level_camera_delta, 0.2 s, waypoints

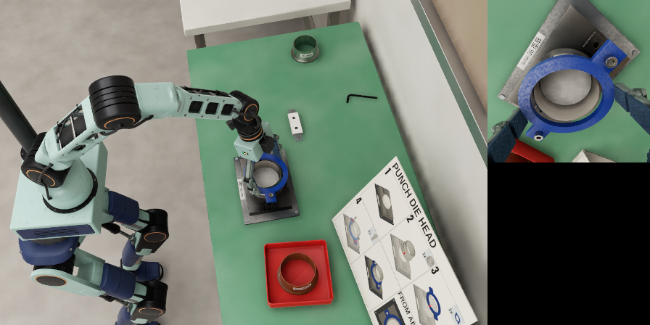R -43 1360 812, 18 98 -10, 48 0 88, 124. Base. Camera 1446, -7 85 53, 100 8 0

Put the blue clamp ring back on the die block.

R498503502500500500486
